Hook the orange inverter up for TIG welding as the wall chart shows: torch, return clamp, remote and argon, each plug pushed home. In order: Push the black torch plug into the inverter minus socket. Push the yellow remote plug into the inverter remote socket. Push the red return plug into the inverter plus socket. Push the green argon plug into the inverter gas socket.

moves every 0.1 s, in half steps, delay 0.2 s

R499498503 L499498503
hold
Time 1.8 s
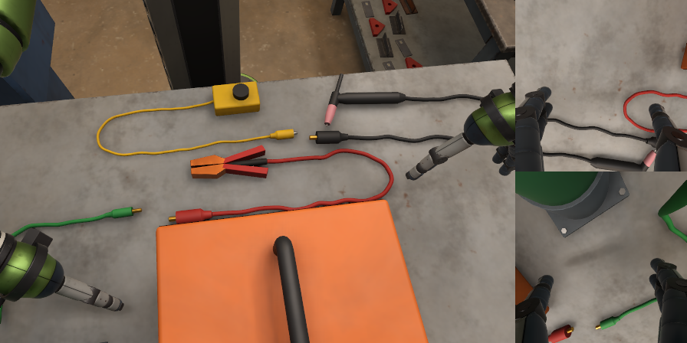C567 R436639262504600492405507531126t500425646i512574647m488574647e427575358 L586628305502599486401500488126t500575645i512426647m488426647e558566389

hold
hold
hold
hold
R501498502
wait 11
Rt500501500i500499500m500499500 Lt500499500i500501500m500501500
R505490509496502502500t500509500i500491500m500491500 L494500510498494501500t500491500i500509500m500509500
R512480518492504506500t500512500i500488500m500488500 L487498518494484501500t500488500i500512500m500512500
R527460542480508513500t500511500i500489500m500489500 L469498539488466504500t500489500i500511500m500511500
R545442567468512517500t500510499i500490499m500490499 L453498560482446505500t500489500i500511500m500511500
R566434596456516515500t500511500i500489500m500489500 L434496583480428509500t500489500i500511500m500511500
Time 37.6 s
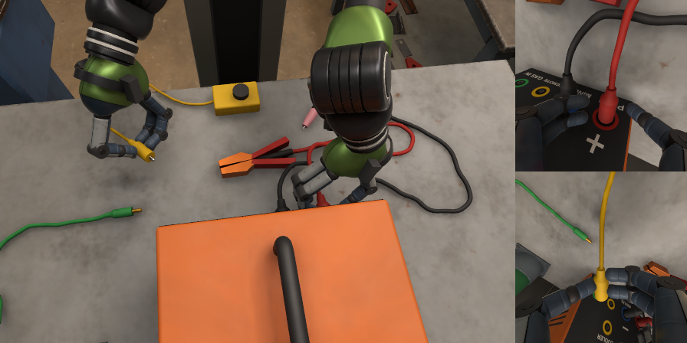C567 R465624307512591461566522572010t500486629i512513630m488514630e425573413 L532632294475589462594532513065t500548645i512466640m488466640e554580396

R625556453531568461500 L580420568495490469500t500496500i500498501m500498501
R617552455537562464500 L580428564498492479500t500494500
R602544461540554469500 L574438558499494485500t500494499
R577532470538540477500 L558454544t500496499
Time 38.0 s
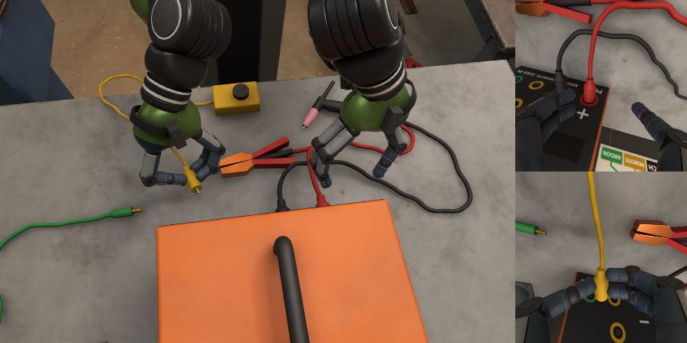C567 R485634300520592467590496544010t500486629i512513630m488514630e438579391 L543619304494591458597515518075t500549646i512457645m488457645e557580406

R551520481530526484500 L539468531
R528510492 L521482518
L507490510499498498500
hold
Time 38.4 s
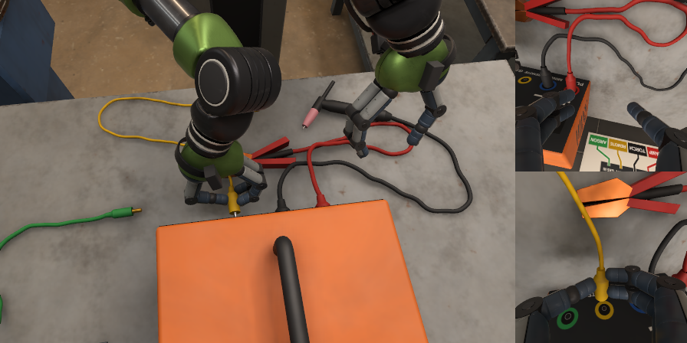C567 R497640295526595480595478520010t500486629i512513630m488513630e448580378 L553612311498591458597511520070t500544645i512457645m488457645e558579412

hold
hold
R500498500
hold
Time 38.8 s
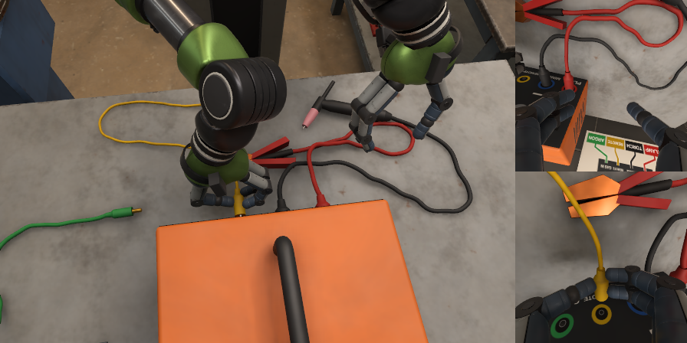C567 R498640295527595482595476519010t500486629i512513630m488514630e449580377 L553611311499591458597510520070t500544645i512457645m488457645e558579412

hold
R498498501
L498500501
hold
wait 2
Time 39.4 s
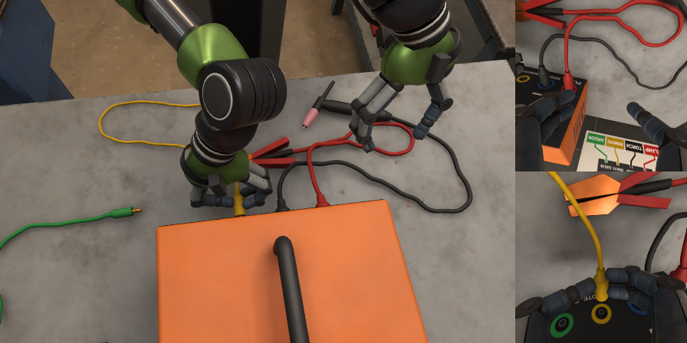C567 R498640295527595482595476519010t500486629i512513630m488514630e449580377 L553611311499591458597510520070t500544645i512457645m488457645e558579412

R501498486500502500500
R503500471
R503498460
R502500462502500499500
R502498470
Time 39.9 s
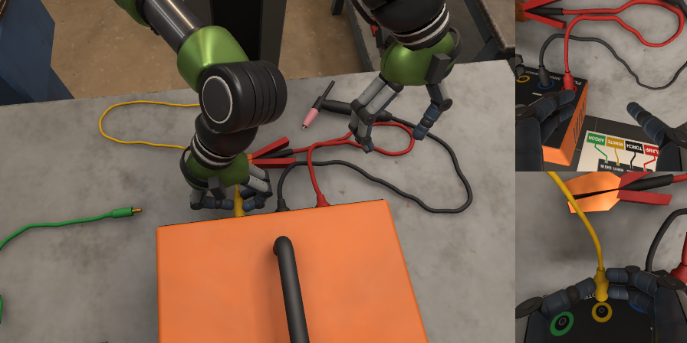C567 R498640292527595482595476518010t500486629i512513630m488514630e450579374 L553611311499591458597510520070t500544645i512457645m488457645e558579412

R502498478 L499498503
R502498483
R502498487
R500498491
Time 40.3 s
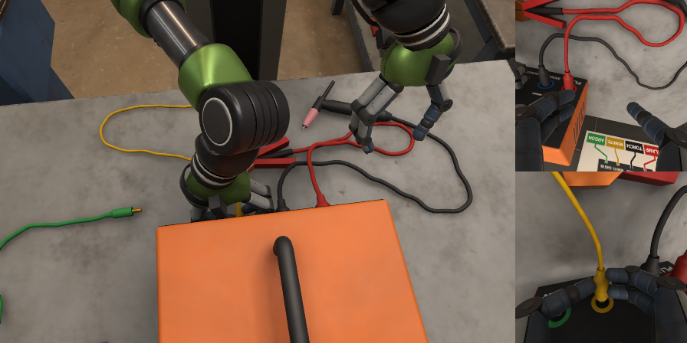C567 R499640287527595483595476518010t500486629i512513630m488514630e453579371 L553611311499591458597510520070t500544645i512457645m488457645e558579412

hold
hold
hold
R501498488
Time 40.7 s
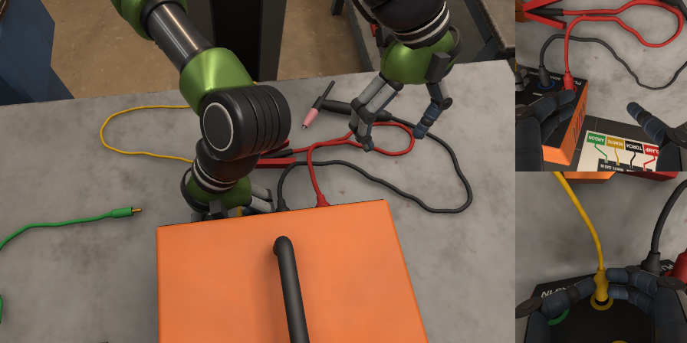C567 R499640286527595483595476518010t500487629i512513630m488514630e453579370 L553611312499591458597510520070t500544645i512457645m488457645e558579412

R502498483
R501498477
R502496474
R502496474497502499500
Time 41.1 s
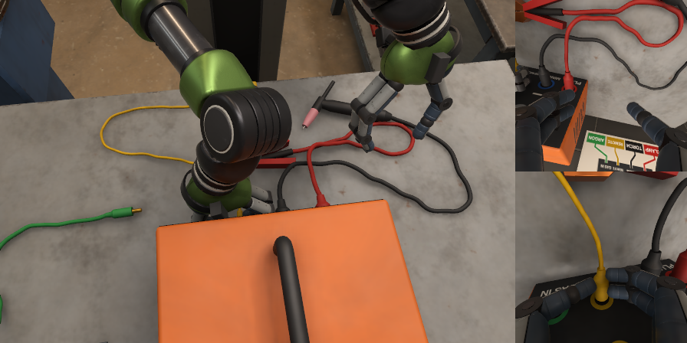C567 R499640285527595483595476518010t500487628i512513630m488514630e453579369 L553611312499591458597510520070t500544645i512457645m488457645e558579412

hold
R501496488t500517487i500485492m500485492
R500496496
R499496503
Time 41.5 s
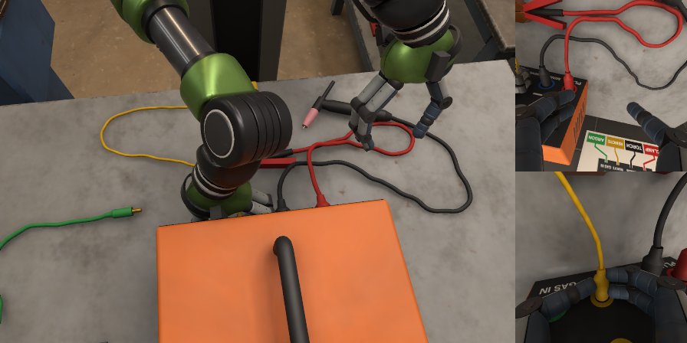C567 R499640284527595483595476518010t500487628i512513630m488514630e454578368 L553611312499591458597510520070t500544645i512457645m488457645e558579412

R500496509
R499496510
hold
hold
